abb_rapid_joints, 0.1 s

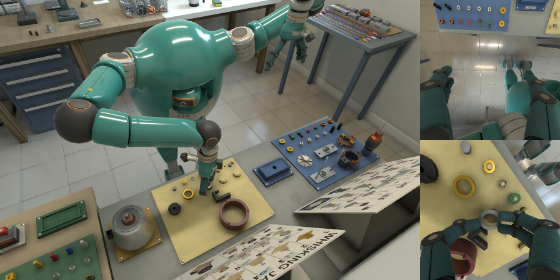R joints 122 56 -96 114 -84 71 121, 445 -91 24, 0 -1 -100, -78 63 0, 26, tips 0 -24 129, 12 20 130, -12 19 130. L joints 110 116 -38 134 -42 109 -31, 259 314 274, 0 0 -100, 0 -100 0, 126, tips 0 75 145, 12 -74 147, -12 -74 147. Torso joints 388. Base. Camera 849 -295 709, -61 32 -72, 46 89 1
T_ROB_R: MoveAbsJ [122.0,56.1,-96.5,113.9,-83.5,70.9,120.5], vmax, fine, tool0;
T_ROB_R: g_MoveTo 26.2;
T_ROB_R: Set_thumb [0.0,-23.7,129.2];
T_ROB_R: Set_index [11.5,20.1,130.3];
T_ROB_R: Set_middle [-11.5,19.1,130.1];
T_ROB_L: MoveAbsJ [110.4,115.8,-37.8,134.4,-42.3,108.5,-31.2], vmax, fine, tool0;
T_ROB_L: g_MoveTo 126.1;
T_ROB_L: Set_thumb [0.0,75.1,145.4];
T_ROB_L: Set_index [11.5,-74.0,146.6];
T_ROB_L: Set_middle [-11.5,-74.0,146.6];
Set_torso [387.7];
Set_base [0.0,0.0,0.0];

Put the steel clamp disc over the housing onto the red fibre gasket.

T_ROB_R: MoveAbsJ [123.1,62.4,-95.3,115.3,-81.1,73.1,115.6], vmax, fine, tool0;
T_ROB_R: g_MoveTo 11.3;
T_ROB_R: Set_thumb [0.0,-20.7,127.9];
T_ROB_R: Set_index [11.5,17.3,129.4];
T_ROB_R: Set_middle [-11.5,17.1,129.3];
T_ROB_L: MoveAbsJ [110.4,115.7,-37.7,134.4,-42.3,108.5,-31.1], vmax, fine, tool0;
